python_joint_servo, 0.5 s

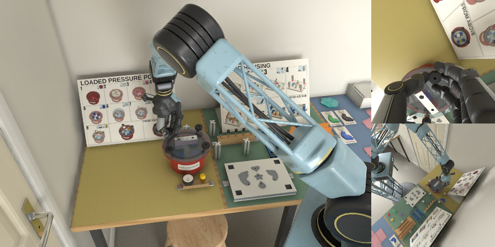R joints -6 51 -38 93 38 50 39, 746 -234 140, 0 0 -100, 9 -100 0, 23, tips 0 -20 175, 30 9 174, 0 27 179, -30 7 174. Torso joints 559. Camera 137 536 974, 43 -64 -64, -85 -53 -4
arm.servo_j([-0.110, 0.887, -0.655, 1.617, 0.661, 0.873, 0.674])
arm.gripper.move(0.023)
arm.move_thumb(0.000, -0.020, 0.175)
arm.move_index(0.030, 0.009, 0.174)
arm.move_middle(0.000, 0.027, 0.179)
arm.move_ring(-0.030, 0.007, 0.174)
torso.move(0.559)

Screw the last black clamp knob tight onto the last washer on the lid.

arm.servo_j([-0.221, 0.981, -0.857, 1.602, 0.858, 0.978, 1.489])
arm.gripper.move(0.009)
arm.move_thumb(0.000, -0.001, 0.166)
arm.move_index(0.030, 0.008, 0.174)
arm.move_middle(0.000, 0.003, 0.172)
arm.move_ring(-0.030, 0.005, 0.174)
